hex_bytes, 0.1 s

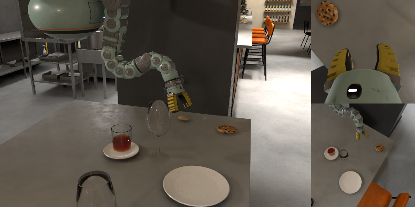R 110 468 1182, 32 88 -34, -72 0 -69, 57. Camera 565, 0 35 93, 100 0 0

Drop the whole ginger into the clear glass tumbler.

75771E81382C745764664
